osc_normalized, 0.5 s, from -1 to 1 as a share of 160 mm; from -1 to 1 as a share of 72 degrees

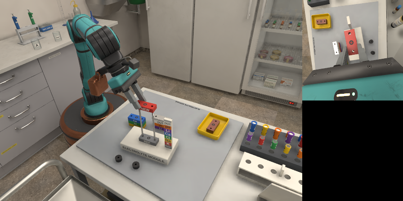R 932 -12 222, 39 26 -88, 56 -83 0, 29. Camera 1478 -254 649, -72 38 -58, 50 86 -7

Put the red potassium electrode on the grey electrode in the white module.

[0.003, -0.005, -0.232, 0.000, 0.001, -0.007, 0.99]
